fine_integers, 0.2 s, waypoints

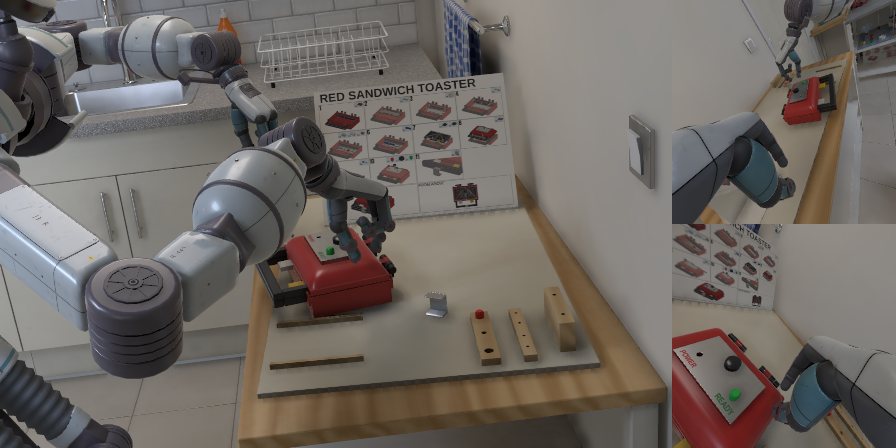R 684 -34 123, 4 3 -100, 84 55 5, 11, tips 21 36 153, 23 80 155, 9 54 93. L 471 381 179, 0 0 -100, -75 67 0, 9, tips 22 -37 153, 23 -79 155, 8 -54 93. Base. Camera 729 -1576 754, -5 93 -35, 99 2 -11
68429,-3432,12266,14835,27395,703,1125,2124,3572,15339,2317,8034,15472,861,5439,9254,47066,38127,17947,-12817,28675,37,940,2171,-3667,15307,2323,-7897,15492,807,-5397,9318,0,0,0

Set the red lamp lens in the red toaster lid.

73025,-6342,10469,16830,26131,720,1211,2133,3501,15348,2306,8088,15475,858,5436,9231,47066,38140,17905,-12819,28682,38,971,2165,-3649,15309,2303,-7939,15494,848,-5388,9257,1,3,-1
